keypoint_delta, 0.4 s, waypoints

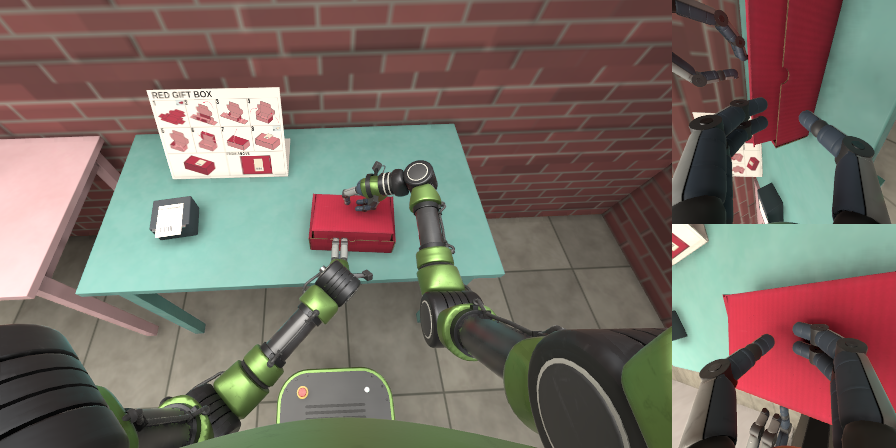R 54 784 528, -41 89 19, 91 42 -3, 20, tips 0 -19 145, 12 18 147, -12 17 146. L 10 805 378, 4 51 86, -2 86 -51, 34, tips 0 26 146, 12 -26 147, -12 -25 147. Base. Camera 906, 0 86 50, 100 0 0

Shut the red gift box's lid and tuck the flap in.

R498519494497497501505501500t500500500i500500500m500506502 L408472504480484510475504495t500495500i500508500m500506500 B500500500
